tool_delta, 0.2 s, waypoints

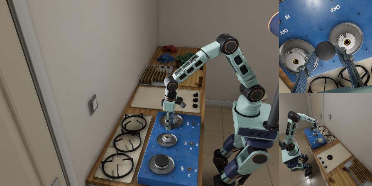R 141 894 1108, 0 100 0, -36 0 -93, 58. Base. Camera 1886, -3 51 86, 100 5 0

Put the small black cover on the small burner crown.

R502549505499500491491 B500500500
